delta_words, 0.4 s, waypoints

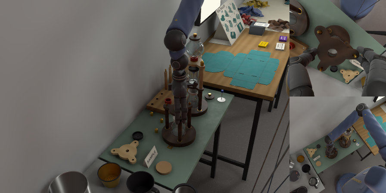R 109 813 1059, -1 100 0, 0 0 -100, 119, tips 0 -72 176, 15 67 178, -15 71 178. Base. Camera 946, -4 56 83, 100 7 0

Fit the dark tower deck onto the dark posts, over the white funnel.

R up 13 near 1 open 22t500490500i500514500m500511500 B500501500
